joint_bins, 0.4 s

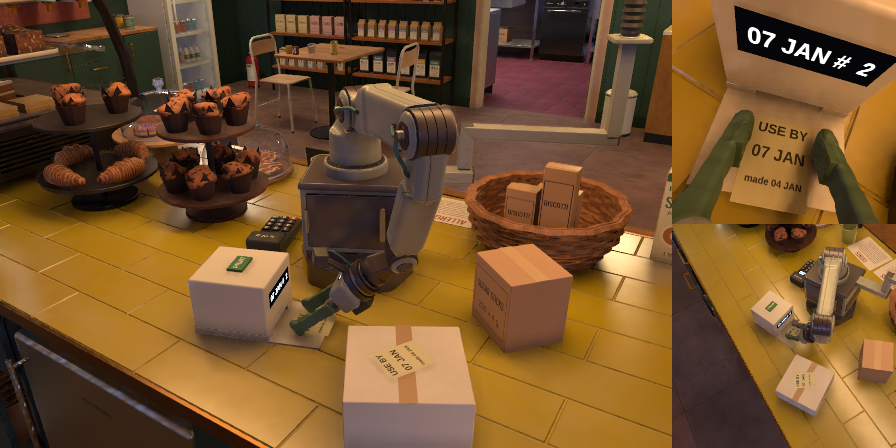R joints -24 78 130 -87 42 37, 219 -63 23, -7 -77 -64, -100 8 1, 54. Camera 1074 152 614, -89 -16 -43, -16 99 -3

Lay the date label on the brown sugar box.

122 127 125 138 126 122 138
